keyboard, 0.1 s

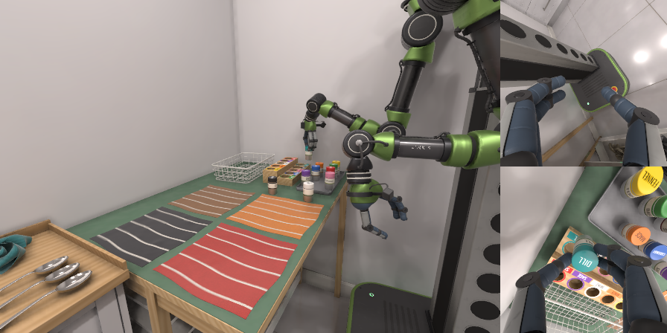R 302 213 1207, 0 100 0, 18 0 -98, 30, tips 0 -24 145, 12 23 146, -12 24 147. L 367 319 568, 63 77 -8, -75 58 -33, 53, tips 0 35 146, 12 -34 146, -12 -34 146. Base. Camera 1127, -1 25 97, 100 4 0

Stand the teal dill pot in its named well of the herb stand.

R> a9 f1 w7 e1 x15
